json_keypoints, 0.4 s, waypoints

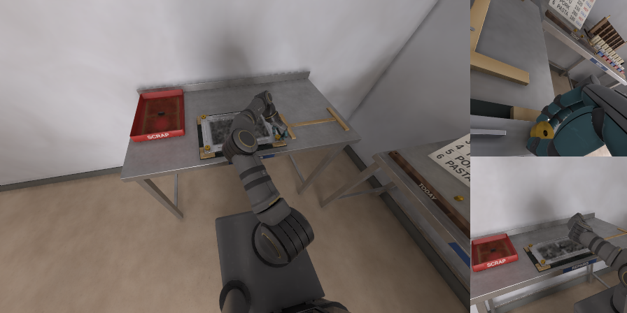R 513 -183 34, 0 0 -100, -61 -79 0, 19, tips 16 24 104, 21 54 105, 5 57 104. Base. Head -12 54. Camera 12 144 630, 57 -12 -81, -20 -98 0
{"arm": {"points": [512.3, -183.3, 154.3, 524.5, -167.6, 34.4, 500.8, -198.2, 34.2], "thumb": [15.9, 24.2, 104.0], "index": [20.6, 53.5, 105.2], "middle": [5.1, 57.4, 104.4]}, "base": [0.0, 0.0, 0.000], "head": [-0.202, 0.950]}

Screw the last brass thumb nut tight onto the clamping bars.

{"arm": {"points": [510.7, -182.7, 170.3, 524.0, -165.5, 50.3, 497.4, -199.5, 50.2], "thumb": [15.7, 21.6, 104.4], "index": [20.7, 56.4, 105.4], "middle": [5.1, 60.6, 104.7]}, "base": [-0.5, 0.2, 0.000], "head": [-0.203, 0.949]}
